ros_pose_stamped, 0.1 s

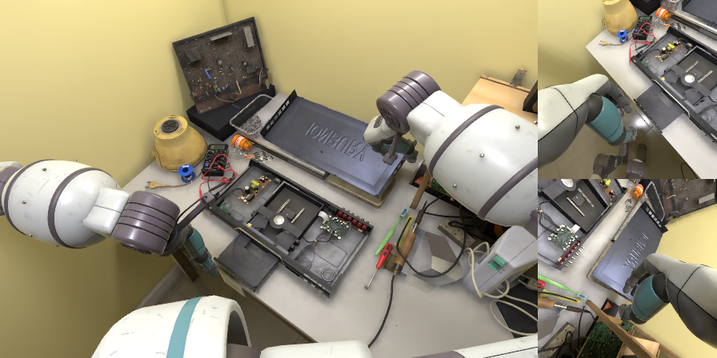R 566 -622 957, -5 -60 -80, 80 45 -39, 28, tips 22 33 152, 30 80 154, 6 83 154. L 398 -126 902, -31 -32 -90, -79 -44 43, 34, tips 22 -30 153, 30 -84 154, 6 -86 154. Camera 67 -283 1589, 61 -1 -79, -14 -99 -9
right_pose: {position: {x: 0.5660, y: -0.6217, z: 0.9567}, orientation: {x: 0.431, y: 0.844, z: -0.295, w: 0.124}}
right_gripper: {position: 0.0280}
right_thumb: {thumb_x: 0.0220, thumb_y: 0.0333, thumb_z: 0.1523}
right_index: {index_x: 0.0297, index_y: 0.0801, index_z: 0.1536}
right_middle: {middle_x: 0.0060, middle_y: 0.0833, middle_z: 0.1537}
left_pose: {position: {x: 0.3979, y: -0.1261, z: 0.9016}, orientation: {x: 0.848, y: -0.479, z: -0.057, w: 0.220}}
left_gripper: {position: 0.0342}
left_thumb: {thumb_x: 0.0216, thumb_y: -0.0301, thumb_z: 0.1528}
left_index: {index_x: 0.0296, index_y: -0.0837, index_z: 0.1542}
left_middle: {middle_x: 0.0060, middle_y: -0.0858, middle_z: 0.1541}

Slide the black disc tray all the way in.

right_pose: {position: {x: 0.5865, y: -0.6299, z: 0.9484}, orientation: {x: 0.396, y: 0.849, z: -0.321, w: 0.139}}
right_gripper: {position: 0.0281}
right_thumb: {thumb_x: 0.0217, thumb_y: 0.0330, thumb_z: 0.1529}
right_index: {index_x: 0.0297, index_y: 0.0820, index_z: 0.1543}
right_middle: {middle_x: 0.0059, middle_y: 0.0833, middle_z: 0.1535}
left_pose: {position: {x: 0.3685, y: -0.1302, z: 0.8748}, orientation: {x: 0.857, y: -0.450, z: -0.068, w: 0.242}}
left_gripper: {position: 0.0235}
left_thumb: {thumb_x: 0.0221, thumb_y: -0.0353, thumb_z: 0.1523}
left_index: {index_x: 0.0296, index_y: -0.0820, index_z: 0.1536}
left_middle: {middle_x: 0.0060, middle_y: -0.0844, middle_z: 0.1537}
